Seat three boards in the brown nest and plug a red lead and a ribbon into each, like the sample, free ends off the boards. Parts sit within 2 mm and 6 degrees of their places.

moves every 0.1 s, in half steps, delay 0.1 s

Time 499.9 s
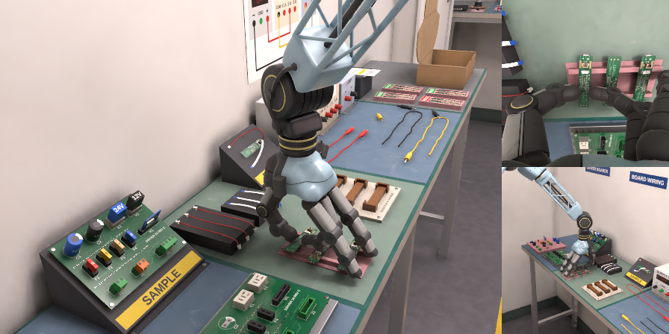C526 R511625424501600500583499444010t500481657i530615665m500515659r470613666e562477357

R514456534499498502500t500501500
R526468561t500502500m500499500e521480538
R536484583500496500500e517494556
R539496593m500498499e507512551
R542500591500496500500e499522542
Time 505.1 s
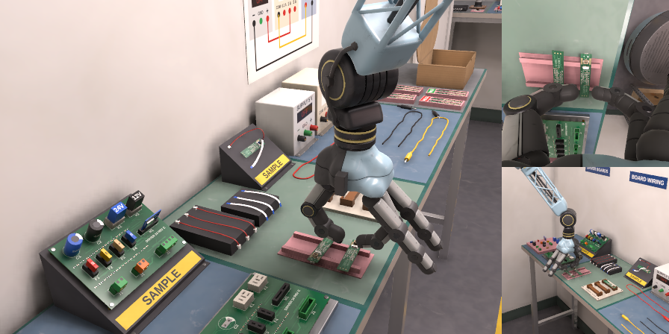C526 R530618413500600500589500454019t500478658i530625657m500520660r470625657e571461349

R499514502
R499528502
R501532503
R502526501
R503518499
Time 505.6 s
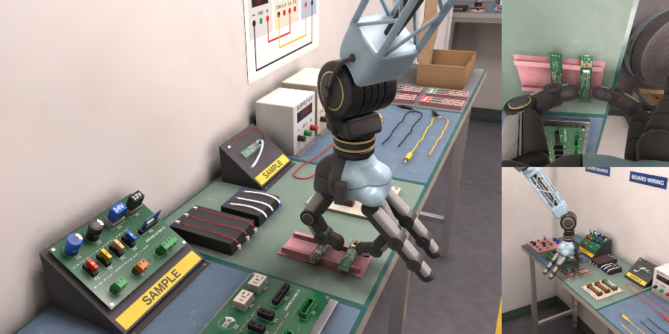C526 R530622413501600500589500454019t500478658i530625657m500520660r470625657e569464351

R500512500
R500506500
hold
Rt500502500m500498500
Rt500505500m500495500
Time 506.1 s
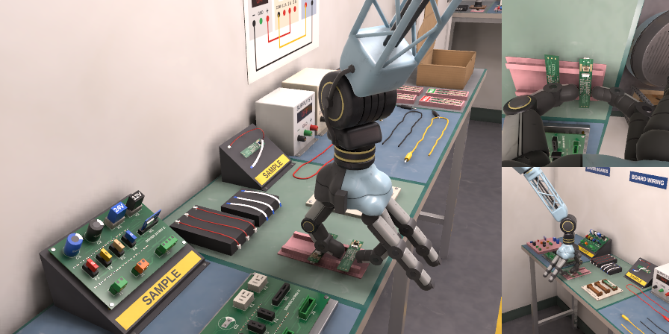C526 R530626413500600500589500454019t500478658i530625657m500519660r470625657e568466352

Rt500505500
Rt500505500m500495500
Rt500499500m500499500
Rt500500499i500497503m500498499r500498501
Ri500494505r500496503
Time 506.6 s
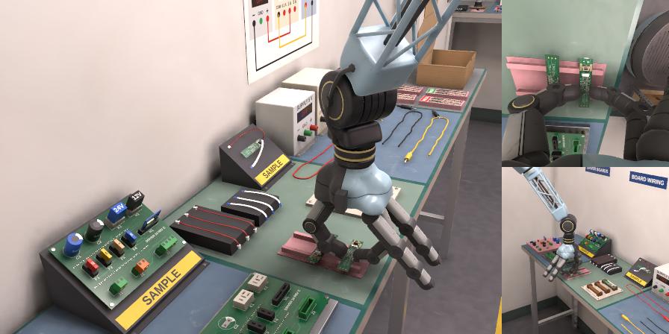C526 R530626413500600500589500454010t500482658i530625657m500515660r470624657e568466352

Rt500501499i500493506m500498499r500495504
Ri500494505r500494505
Ri500494504r500494505
Ri500495503r500494504
Ri500497502r500496503
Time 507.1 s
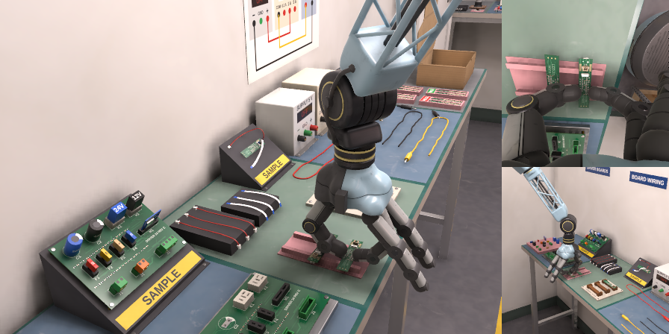C526 R530626413500600500589500454009t500482657i530615664m500514659r470616664e568466352

R500490500i500499501
R501476503
R507460517e519474506
R515456537500502500500t500501500
R528468564
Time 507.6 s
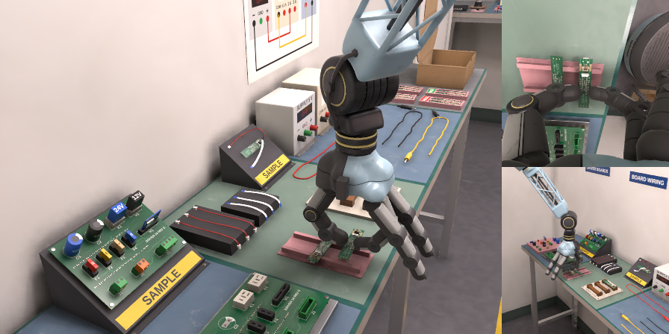C526 R531620415500600500589500454009t500482657i530613666m500514659r470613666e570463352

R534486583500502500500
R539496595
R541500595500502500500
R539500593500504500500
R539500593
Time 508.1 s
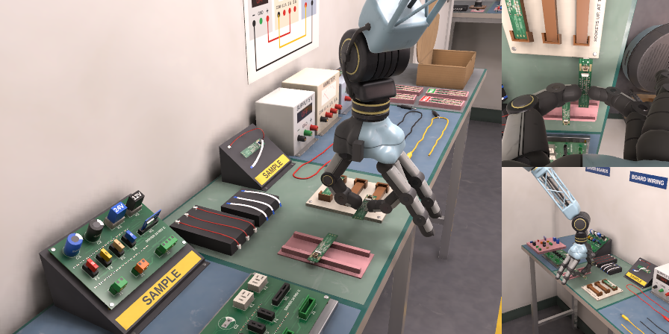C526 R542617438500600500588500452009t500482657i530613666m500514659r470613666e574462365

R538502590
R536504583502502501500e516514562
R527512559e512514548
R516518535e503516530
R505514512e498512514
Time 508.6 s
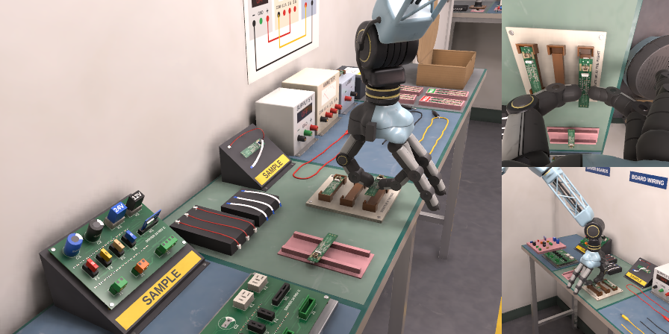C526 R551619459500600500587500451009t500482658i530613666m500514659r470613666e577467381

R501502504e499504504
hold
hold
R500508500
R502516501
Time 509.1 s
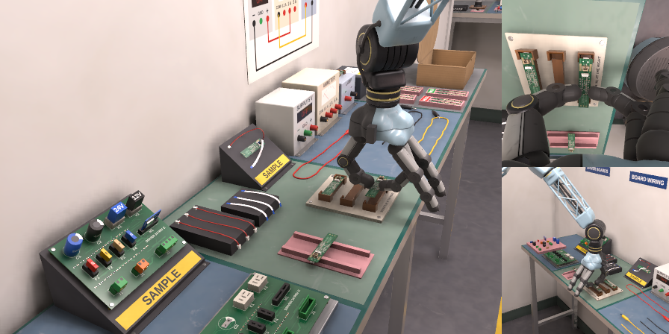C526 R551620460500600501587500451009t500482658i530613666m500514659r470613666e577468383

R502518501
R500514500
R500510500497498501500
R500506500
R500504500500500500500
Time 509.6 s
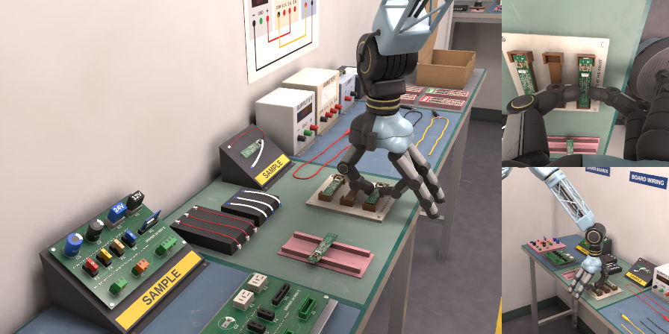C526 R551624460500600500587500452009t500482657i530613666m500514659r470613666e576471384

Rm500499500
hold
R500500500t500499500m500501500
hold
Rt500498500m500502500
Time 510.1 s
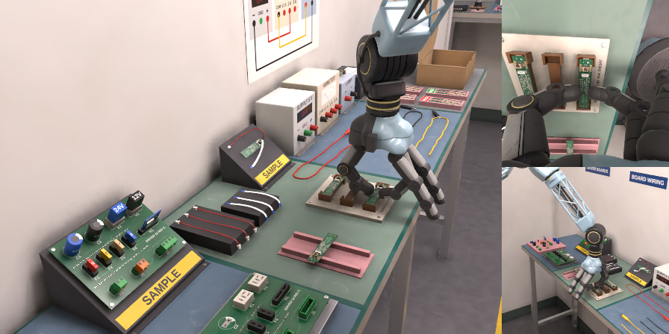C526 R551624460500600500587500451009t500482658i530613666m500514659r470613666e576471385

Rt500497500i500503498m500503500r500503498
Rt500497500i500507495m500504500r500507495
Ri500508494r500508494
Ri500507494r500507494
Ri500505496r500505496
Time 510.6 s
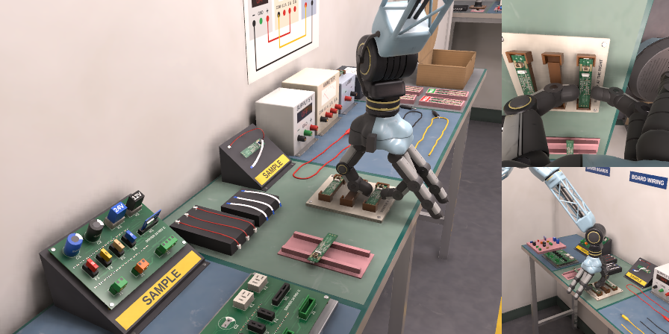C526 R551624460500600500587500451016t500479658i530620661m500518659r470620661e576471385

hold
Ri500502498m500501501r500502498
hold
hold
R500480500
R497460495
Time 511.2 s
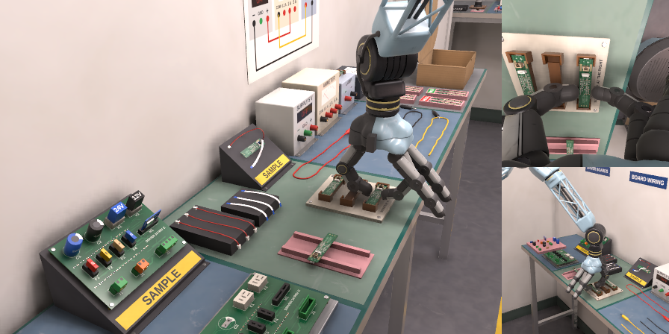C526 R551624460500600500587500451018t500478657i530624657m500519660r470624657e576471385

R486448479
R471450461500502500500
R456466442
R447486430500502500500
R442498426
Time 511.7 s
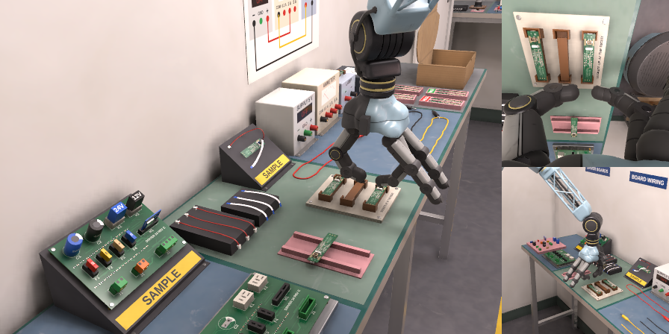C526 R545613452500600500587500451018t500478657i530624657m500519660r470624657e576464375

R443500425501502498500
R443500423500504500500
R441502424
R444506427e485506455
R448512433498502499500e485510462
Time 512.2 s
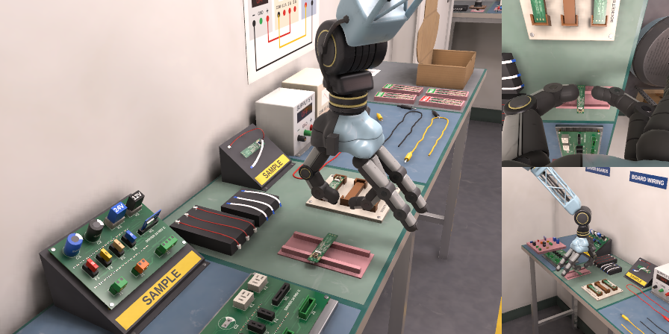C526 R529613431500600500586501448018t500478657i530624657m500519660r470624657e571464358

R466522455
R484530478500500500500
R496522494
hold
hold
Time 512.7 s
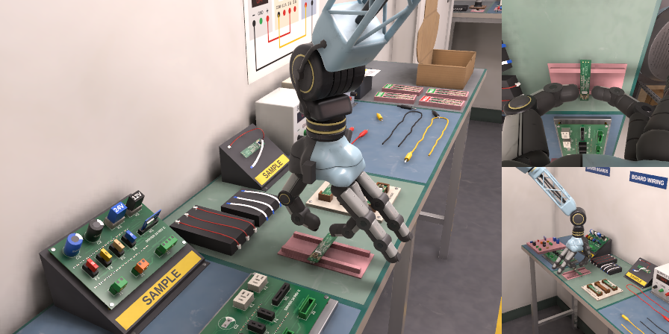C526 R521618421500600500585500448018t500478657i530624657m500519660r470624657e567468353

hold
R500500500
R500508500
R500522500
R500530500
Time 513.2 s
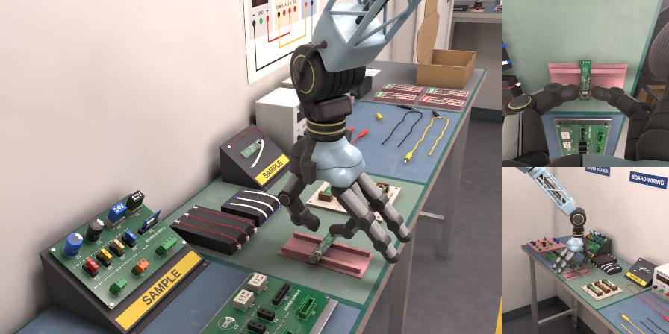C526 R521619421500600500585500448018t500478657i530624657m500519660r470624657e567468353

R503530499
R503522499
R500516500
R499510502
hold
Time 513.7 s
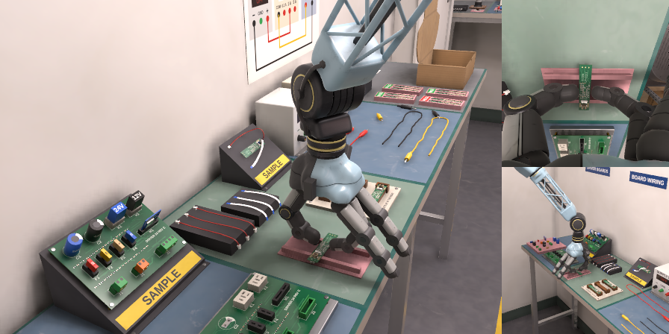C526 R521625421500600500585500448018t500478657i530624657m500519660r470624657e564472355

hold
Rt500502501m500498500
Rt500505501m500495500
Rt500505500m500495500
Rt500505500m500495500
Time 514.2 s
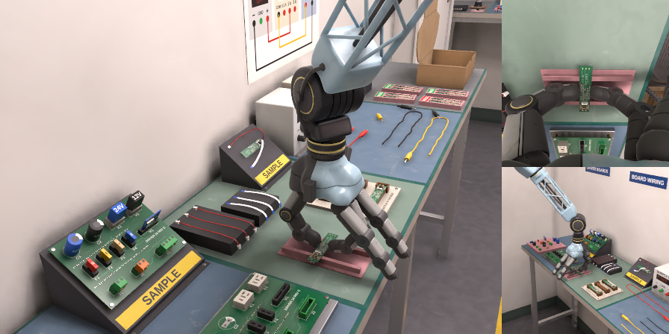C526 R521626421500600500585500448013t500481658i530624657m500517660r470624657e564472355

Rt500500499m500498499
Rt500500499i500496504m500497498r500496504
Ri500494505r500493506
Rt500501500i500493506m500497499r500493506
Rt500501500r500496503
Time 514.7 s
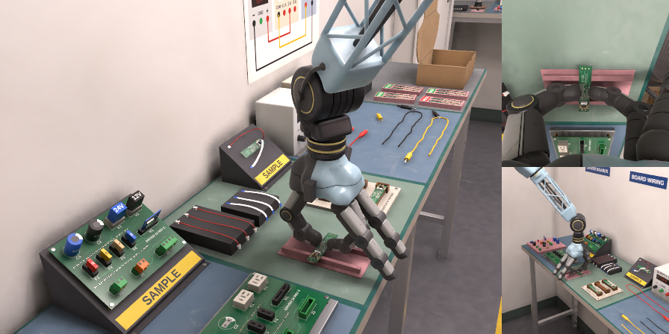C526 R521626421500600500585500448010t500482657i530620661m500515660r470620661e564472355

Ri500495504r500497502
Rr500497502
R500500500m500499500r500496503
R500488500
R500476500500502500500
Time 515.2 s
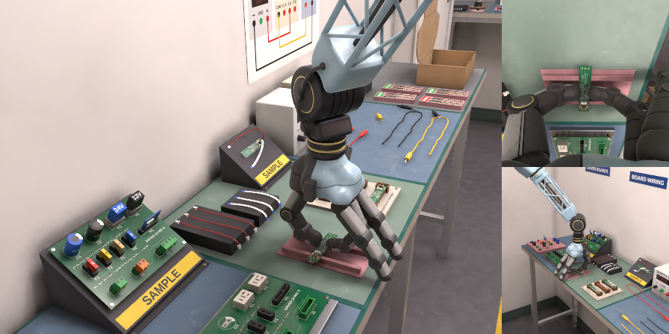C526 R521625421500600500585500448009t500482658i530614665m500514660r470614665e564472355

R504464508500516500500t500502499
R507462517500532500500m500498499
R509472524500544500500
R512484529500550500500
R513492530500552500500e493510502
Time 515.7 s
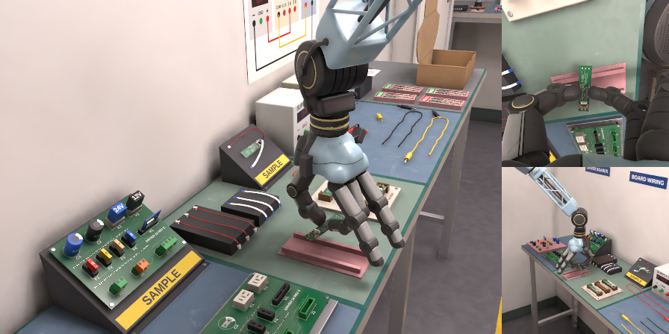C526 R523617425500600500569500427008t500482658i530614666m500514660r470613666e565469352

R513496530500554500500e492512504
R512498529500554500500
R510498526500552500500
R510500526500552500500
R511500525500552500500
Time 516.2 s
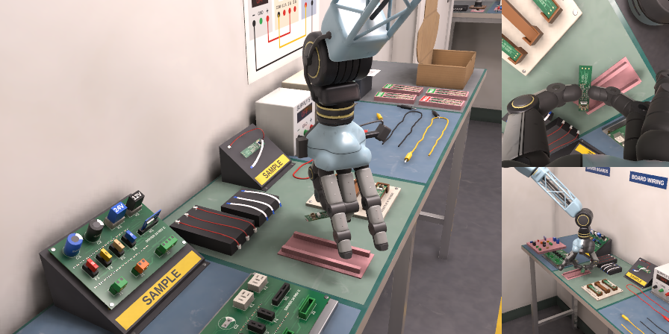C526 R526616432500600500529500404008t500482658i530614666m500514660r470613666e563473352

R511500525502552501500
R510500522500552500500
R510500522500552500500
R511500525500552500500
R511500525500554500500
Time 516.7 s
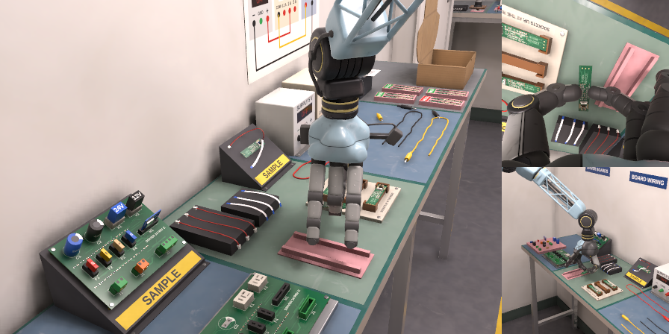C526 R529616439500600500474500403008t500482658i530614666m500514660r470613666e560479351

R509500524500554500500
R509500524500552500500e492518504
R510500522502552501500e494514504
R512498523502552501500
R512500523500552500500
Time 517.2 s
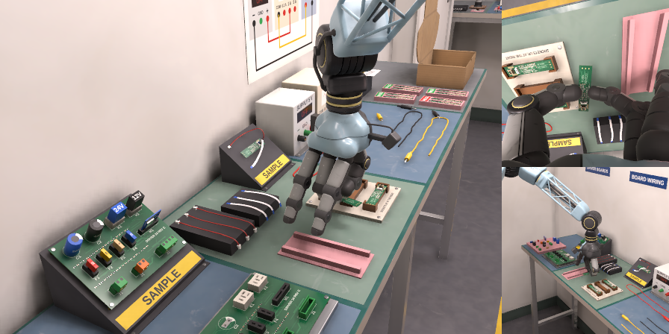C526 R531616446500600500430500429008t500482658i530614666m500514660r470613666e557484352

R509502524500554500500
R509500524500554500500
R511498525500552500500
R511500525500552500500
R510500526500552500500
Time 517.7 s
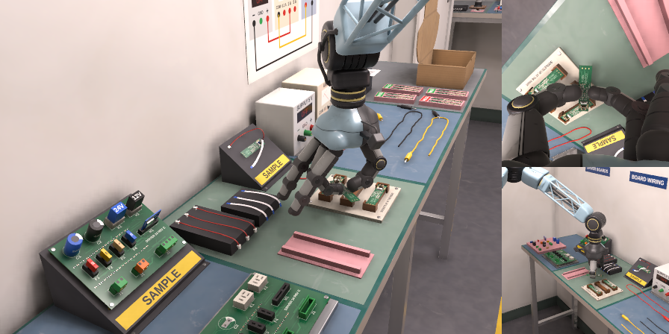C526 R534616451500600500405500467008t500482658i530614666m500514660r470613666e555490353

R511502525500552500500
R512500527502554501500
R513500530501554503500
R515502532499552502500
R514504534500550500500
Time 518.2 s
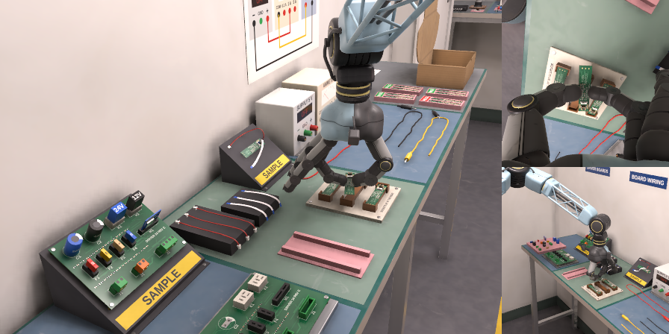C526 R538617460500600500403500523008t500482658i530614666m500514660r470613666e553496356

R513512530500542500500
R510518522500528500500
R506512515500514500500
hold
R500500500
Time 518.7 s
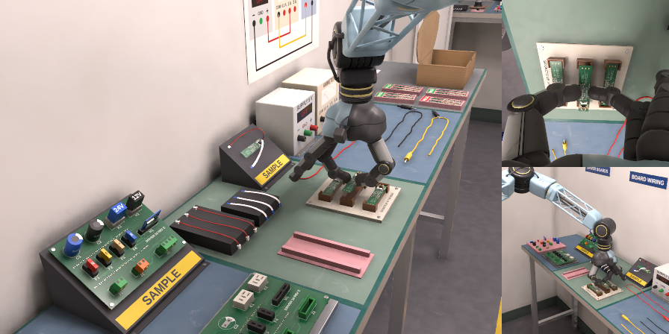C526 R540620466500600500413500550008t500482658i530614666m500514660r470613666e552502362

hold
R500502500
R503510499501500498500
R504520499501498496500
R502520501
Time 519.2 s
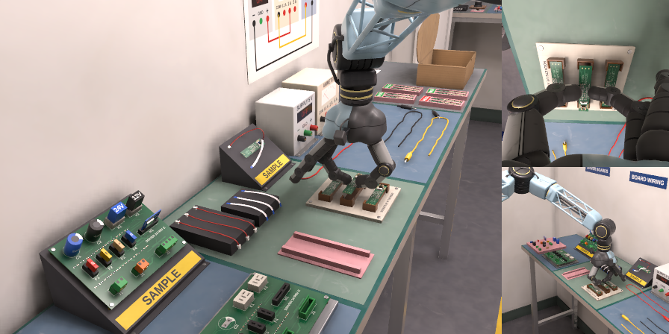C526 R541621466501600500413501549008t500482658i530614666m500514660r470613666e552503362

R500514500
R500508500
R500506500
R500504500
R500504500m500499500
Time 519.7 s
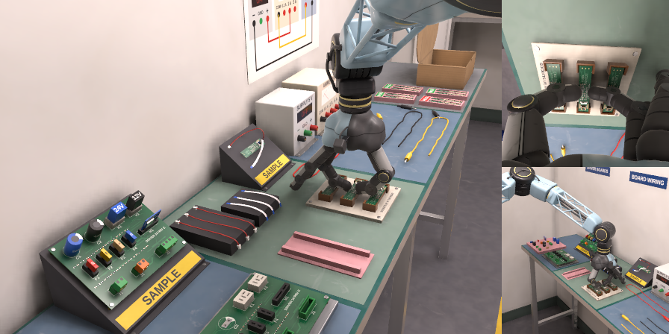C526 R541624466502600500413501549008t500482658i530614666m500514660r470613666e551506362

Rt500501500
Rt500499500m500501500
hold
Rt500498500m500502500
Rt500498500m500502500
Rt500496500m500504500
Rt500495500
Rt500497500i500504497m500503500r500504497
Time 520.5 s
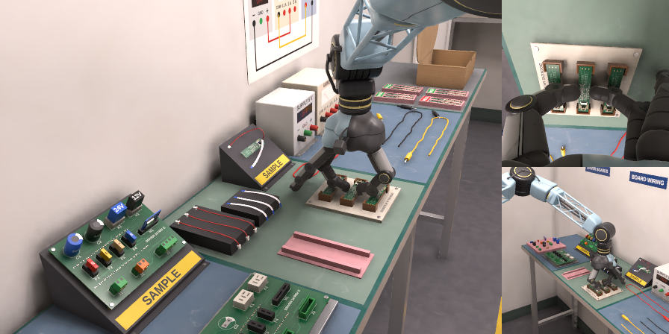C526 R541625466502600500413501549014t500480657i530614666m500517660r470613666e551506362

Rt500499500i500507494r500508494
Ri500508493r500509493
Ri500506495r500507494
Ri500504496r500504496
Ri500503498r500503497
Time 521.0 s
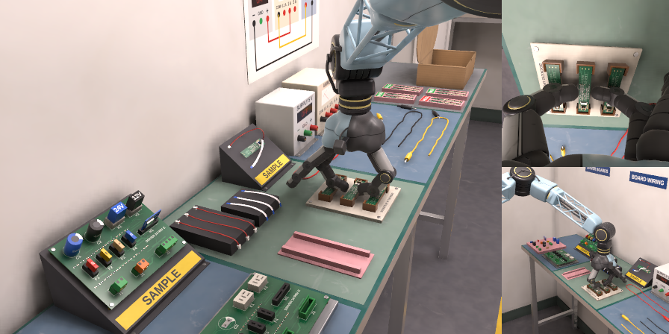C526 R541625466502600500413501549018t500478657i530622659m500519660r470622660e551506362

hold
R500496500
R500478500500498500500
R498458499499494502500
R487450496501476504500
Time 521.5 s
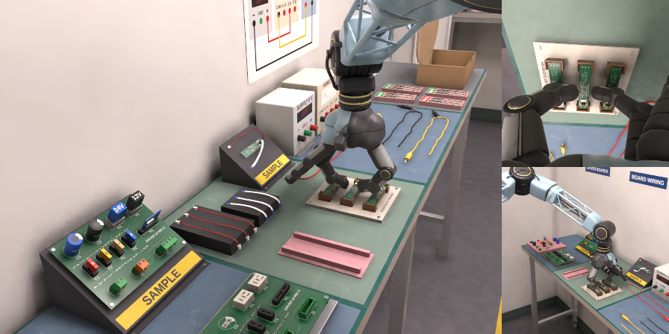C526 R541622466502600500412501547018t500478657i530625657m500519660r470624657e551505362

R473452493501458509500t500502500m500499500
R463468490503450511500t500505500m500495500
R459482491501450511500
R457494490499450510500t500504500m500496500
R459500491499450510500t500499500m500499500
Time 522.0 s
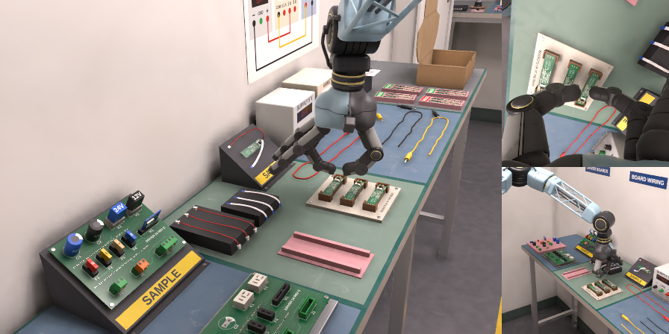C526 R533613464494600501401493513012t500481657i530625657m500516660r470624657e555494361

R461500491496450511500t500500499i500498502m500498499r500497503
R461498491496450511500t500500501i500500499m500499500r500501500e516482535
R460500493494450511500t500500501i500500499
R459500491492448510500t500501500i500499501m500498500r500498502
R459500491492448510500t500502500i500503497m500500501r500500499
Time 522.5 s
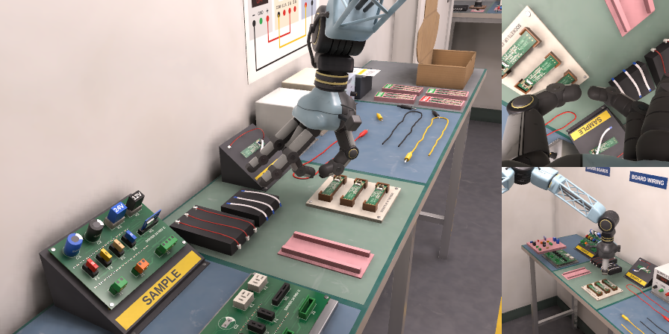C526 R520613461485598491409483462009t500482658i530621660m500514660r470624658e558490368

R456502492492450510500i500504497m500499500r500501499
R452502491491450508500t500502499i500501499m500498499r500499500
R452506491492452506500t500501500i500503497m500501500r500505496
R457516490492462506500t500501500
R466522493492472504500m500501501r500503497
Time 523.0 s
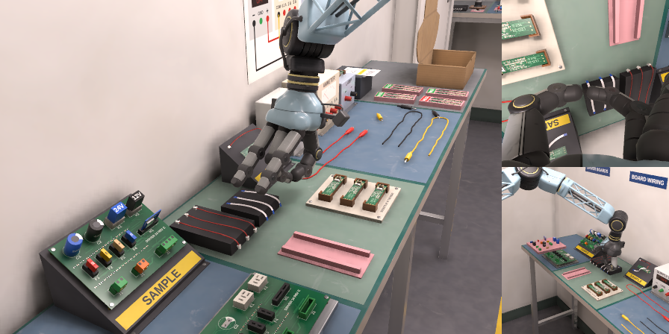C526 R509613459485596478435474428005t500484657i530623659m500512659r470619662e560496378

R482516496495484503500r500504496
hold
R501498498r500503497
Rr500503497
R500504500
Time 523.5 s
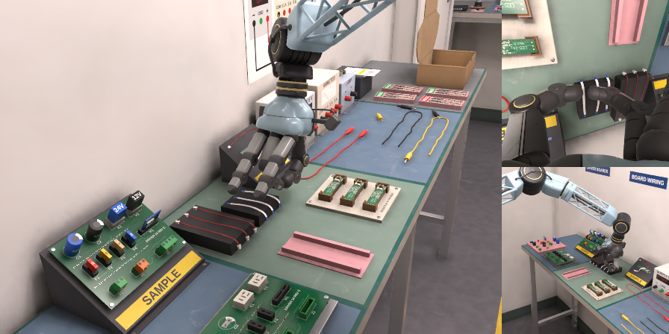C526 R504616458487595473446470421006t500484658i530625657m500513660r470621660e560501383

R501516496r500503497
R502528492
R500534494r500503497
R499530497r500503497
R498524499r500506494
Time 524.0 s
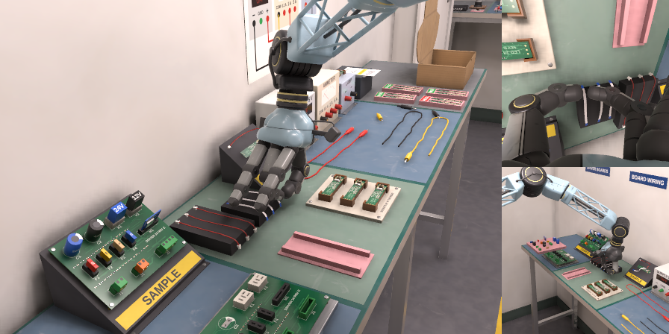C526 R504622457487595473446470421006t500484658i530625657m500513660r470618663e559503383

R498516499
R500508500
hold
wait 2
Rt500503500m500496500
Rt500505500m500495500
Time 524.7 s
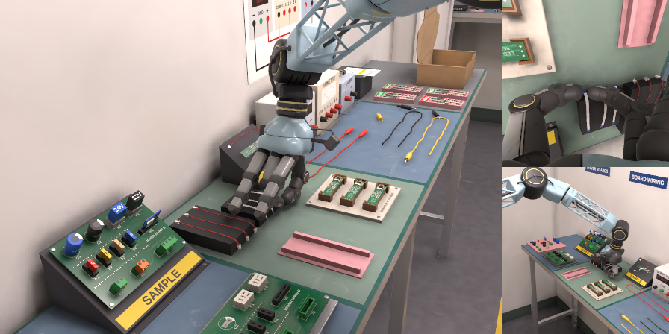C526 R504625457486595473446470421006t500484658i530625657m500513660r470619662e559506383

Rm500495500
Rt500504500m500496500
R500492500t500504500m500495499
R500482500t500500499m500498499
R502466501502496501500t500501498i500496504m500495497r500503497
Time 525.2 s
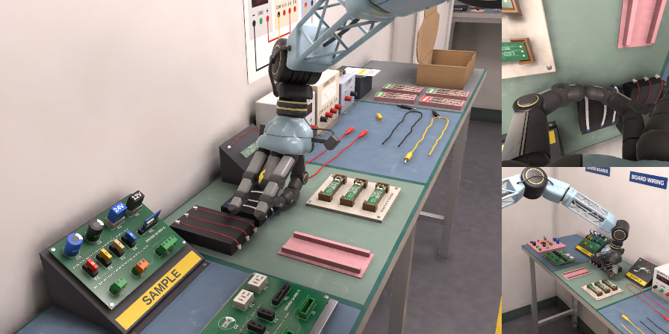C526 R504625457486595473446470421000t500488658i530625657m500509661r470619662e559506383

R504452501503488499500i500493506r500501499
R509448505504476499500t500502499i500493506r500500499
R519456513506462500500r500501500
R529470520508452501500i500495504r500501499
R532486523508450501500
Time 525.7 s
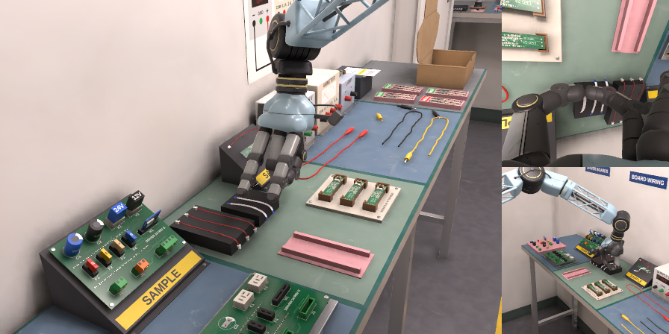C526 R507613458491596474461473412000t500487658i530618663m500508661r470615665e560499382

R532494523508450501500i500496503r500499501
R532498523508450501500i500498501r500496502
R532500523510450503500r500497502
R531500521509450505500i500498501
R531500521507452504500i500497502r500497502
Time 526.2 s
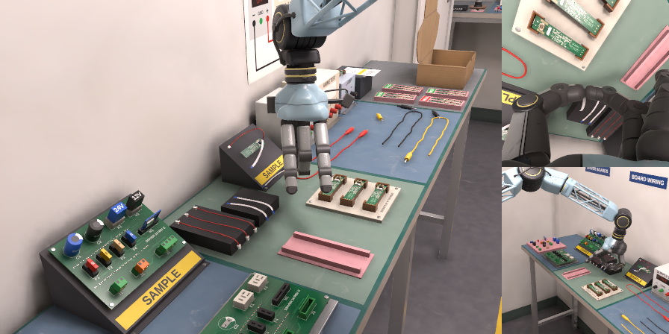C526 R516611464500598481508481402000t500488658i530613666m500508661r470613666e561496383

R531500523507452504500e512478508
R531500523506450506500
R533498521506450506500
R533498521506452508500
R534498524504452508500
